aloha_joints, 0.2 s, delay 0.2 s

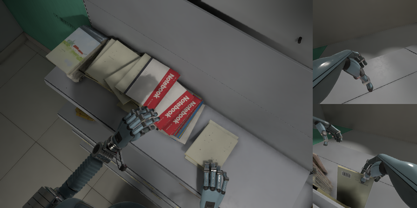R joints -5 33 -17 108 -165 -31 -164, 478 -132 91, 83 48 -28, 24 15 96, 2, tips 16 77 125, 25 96 127, 6 95 126, -11 93 122, -28 96 106. L joints -7 14 -3 129 148 -14 -124, 452 121 214, 89 -41 -17, -16 7 -99, 80, tips 16 -41 127, 25 -138 127, 6 -137 127, -11 -138 123, -27 -141 106. Torso joints 525. Camera 200 -104 1192, 30 25 -92, 63 -78 0
[-0.123, 0.244, -0.060, 2.255, 2.575, -0.252, -2.168, 0.74, 0.016, -0.041, 0.127, 0.025, -0.138, 0.127, 0.006, -0.137, 0.127, -0.011, -0.138, 0.123, -0.027, -0.141, 0.106, -0.081, 0.569, -0.290, 1.889, -2.878, -0.543, -2.858, 0.02, 0.016, 0.077, 0.125, 0.025, 0.096, 0.127, 0.006, 0.095, 0.126, -0.011, 0.093, 0.122, -0.028, 0.096, 0.106, 0.525]

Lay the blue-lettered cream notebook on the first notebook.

[-0.122, 0.242, -0.061, 2.253, 2.574, -0.252, -2.170, 0.74, 0.016, -0.040, 0.127, 0.025, -0.137, 0.127, 0.006, -0.137, 0.127, -0.011, -0.138, 0.123, -0.027, -0.141, 0.106, -0.092, 0.574, -0.297, 1.893, -2.880, -0.509, -2.863, 0.00, 0.017, 0.086, 0.122, 0.023, 0.087, 0.124, 0.006, 0.093, 0.125, -0.011, 0.091, 0.121, -0.028, 0.096, 0.106, 0.525]
